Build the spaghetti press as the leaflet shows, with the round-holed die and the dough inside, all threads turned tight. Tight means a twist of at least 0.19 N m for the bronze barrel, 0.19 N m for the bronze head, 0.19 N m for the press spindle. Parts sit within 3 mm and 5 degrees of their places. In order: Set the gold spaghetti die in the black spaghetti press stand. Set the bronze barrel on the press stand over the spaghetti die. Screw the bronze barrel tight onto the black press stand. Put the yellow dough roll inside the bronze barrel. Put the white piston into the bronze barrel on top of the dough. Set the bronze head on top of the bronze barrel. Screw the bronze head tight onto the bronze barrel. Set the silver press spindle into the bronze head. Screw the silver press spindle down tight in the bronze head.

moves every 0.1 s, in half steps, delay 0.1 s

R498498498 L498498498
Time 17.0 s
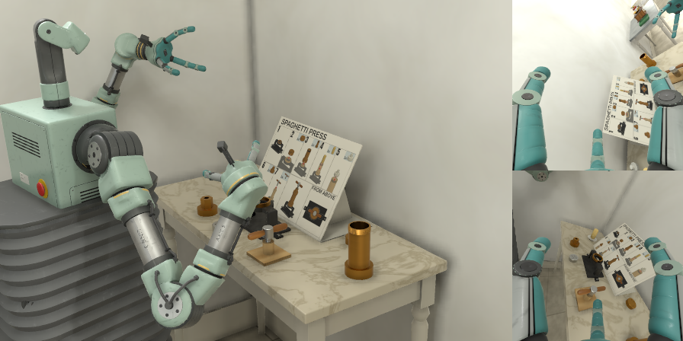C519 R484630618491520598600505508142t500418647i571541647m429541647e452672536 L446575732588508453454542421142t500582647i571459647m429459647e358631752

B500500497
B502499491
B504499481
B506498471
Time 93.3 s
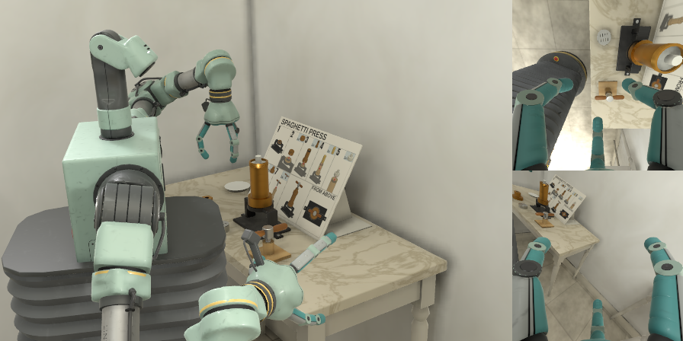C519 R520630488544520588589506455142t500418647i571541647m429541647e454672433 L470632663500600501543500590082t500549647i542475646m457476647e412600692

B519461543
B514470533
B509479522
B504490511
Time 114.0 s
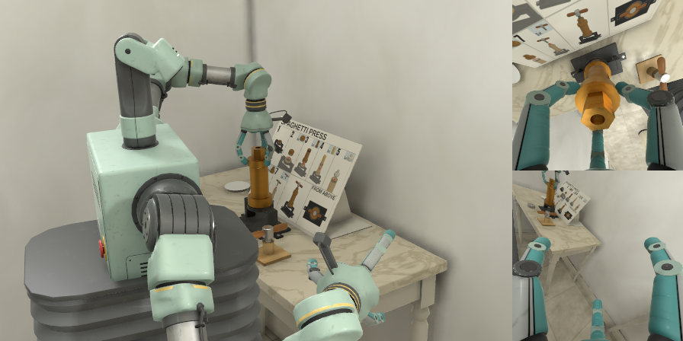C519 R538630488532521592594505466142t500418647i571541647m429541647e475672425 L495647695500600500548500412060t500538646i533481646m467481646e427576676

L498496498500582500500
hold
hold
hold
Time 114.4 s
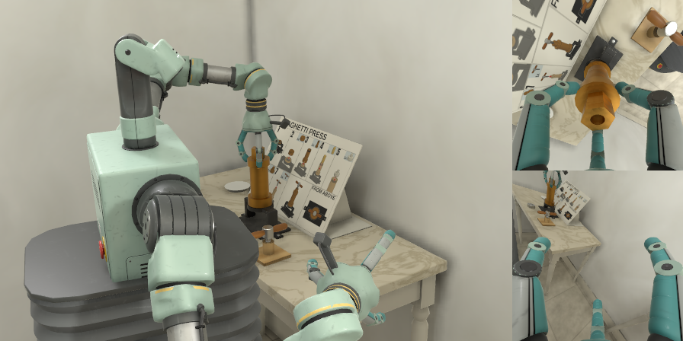C519 R538630487532521592594505466142t500418647i571541647m429541647e475672425 L495647695500600500504500400060t500538646i533481646m467481646e428576676

hold
Lt500486496i482511494m517510494
L498494498500498502500t500495499i494504499m506503499
L498494498500496502500t500501500i501500500m499500500
L498496498500490500500t500502500i502499500m498499500
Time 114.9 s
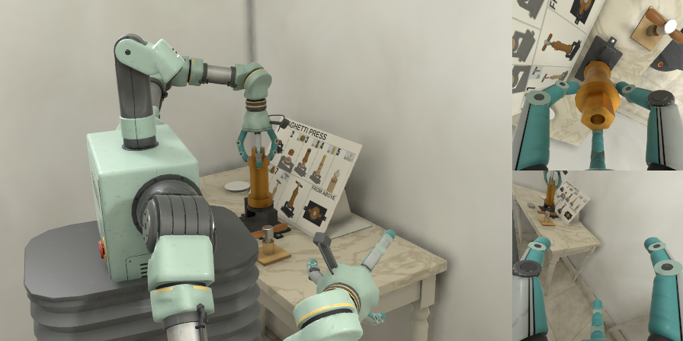C519 R538630487532521592594505466142t500418647i571541647m429541647e475672425 L495646695500600500504500400062t500539646i534481647m466481646e428576675

L498496498500466500500t500503500i502498500m497499500
L498496498500436500500t500504500i503498500m497498500
L498496498500398500500t500505500i504497500m496498500e501508504
L498498498502372500500t500503500i503498500m497498500
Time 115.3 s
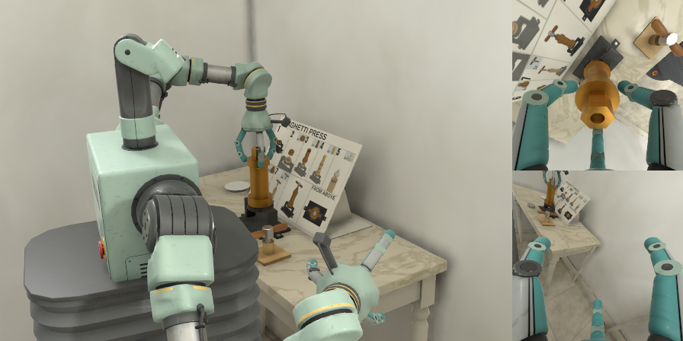C519 R538630487532521592594505466142t500418647i571541647m429541647e475672425 L495646695500600499532500405070t500544646i537479647m463479646e428576676

L498498498502354500500
L498498498500348500500e503510504
L498496498500346500500
L498496498500346500500
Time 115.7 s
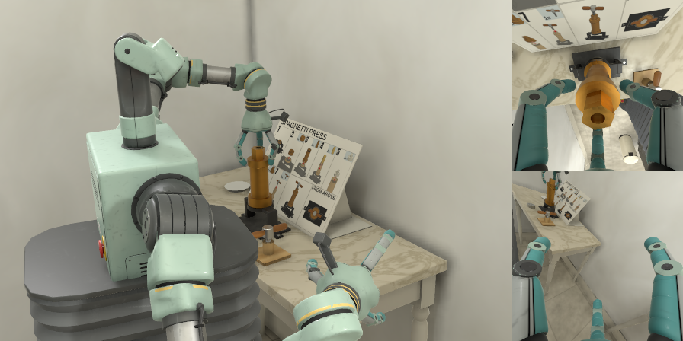C519 R538630487532521592594505466142t500418647i571541647m429541647e475672425 L495646695500600500595500469074t500545646i539477647m461478646e427577676

L500496498500346500500e498510502
L500498498500346500500
L498498498500344500500
L498498498500344500500e503510504
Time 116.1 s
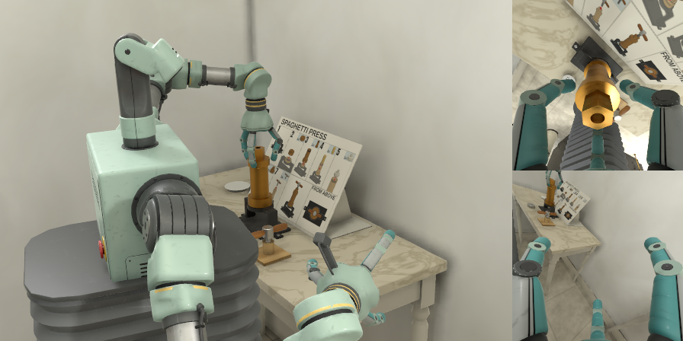C519 R538630487532521592594505466142t500418647i571541647m429541647e475672425 L495646695500600500586500552074t500545646i539477647m461478646e427579677

L498498498500344500500
L497498496500346500500
L498496498500346502500e505510503
L498496498500346502500
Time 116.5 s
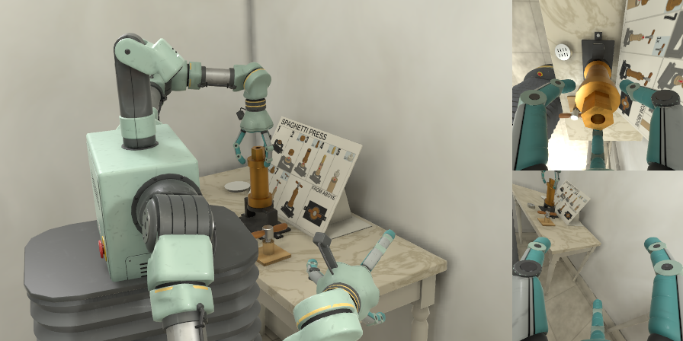C519 R538630487532521592594505466142t500418647i571541647m429541647e475672425 L495646695500600500527500596074t500545646i539477647m461478646e426580677

L500496498500344500500
L498498498502344500500
L498498498500346500500e505510503
L498498498500346500500
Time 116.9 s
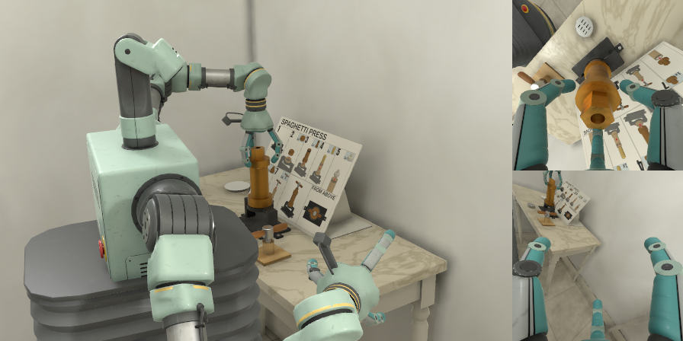C519 R538630487532521592594505466142t500418647i571541647m429541647e475672425 L495646694500600500436500577074t500545646i539477647m461478646e426582677

L498498498500346500500
L500496498500344500500
L500496498500344500500e505512503
L500496498500352500500
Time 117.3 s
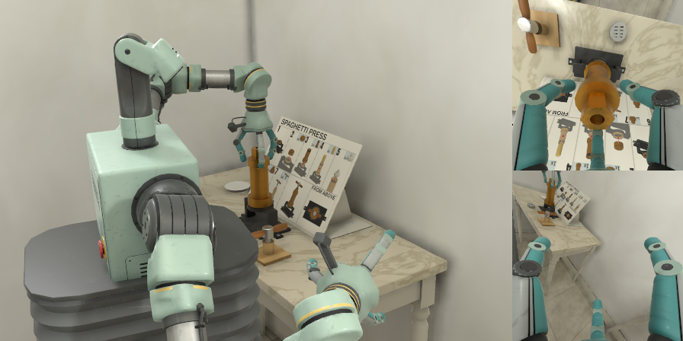C519 R538630487532521592594505466142t500418647i571541647m429541647e475672425 L495646694500600500400500502074t500545646i539477647m461478646e426583678

L498498498500394500500
L498498498500440500500
hold
L498496498
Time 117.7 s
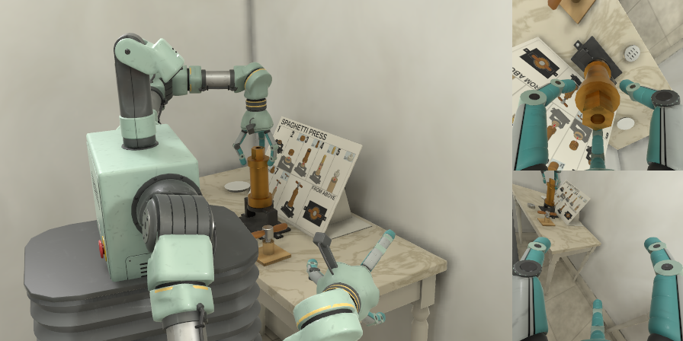C519 R538630487532521592594505466142t500418647i571541647m429541647e475672425 L495646694500600500406500466074t500545646i539477647m461478646e426584678

L498496498
hold
Lt500495500i496502500m504502500
L498498498500502500500
Lt500495500i496503500m504502500
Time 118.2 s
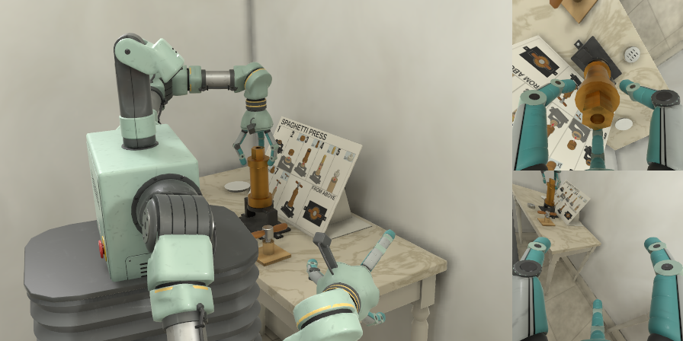C519 R538630487532521592594505466142t500418647i571541647m429541647e475672425 L495646694500600500406500466068t500542646i537479647m463479646e426584678

L498498498500504500500t500495500i496503500m504502500
L498496498500506500500t500496500i496503500m504502500
L498496498500510500500t500499500i499501500m501501500
L500496498500524500500t500490497i486508496m514508496
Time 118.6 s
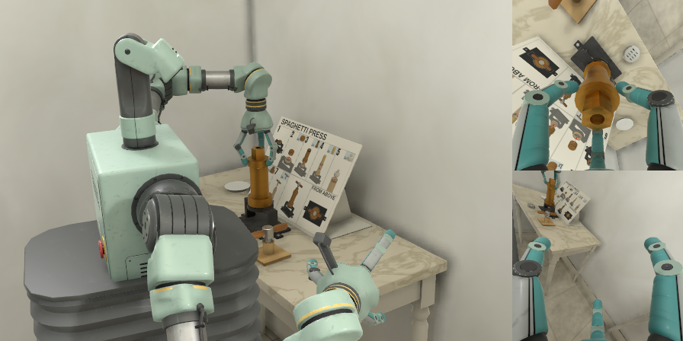C519 R538630487532521592594505466142t500418647i571541647m429541647e475672425 L495646694500600500405500468063t500539647i535480647m465480647e426584678

L500498498500546500500t500480494i473515490m527515490
L500496498500576500500t500475491i468519485m532518485
L498496498500608500500t500477492i471517487m530516487
L498496498500630500500t500479493i473515489m528514489e502492498
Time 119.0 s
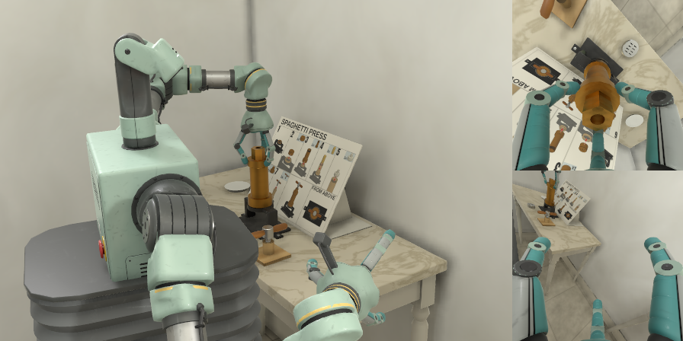C519 R538630487532521592594505466142t500418647i571541647m429541647e475672425 L495647694499600500400499495059t500537646i533481646m466482646e427583678

L498496498500644498500t500481494i475515490m526513490
L500496498500648498500i476514491m525512491
L500496498500650498500t500482495i477514491e502492498
L500496498500652500500t500483495m524511492
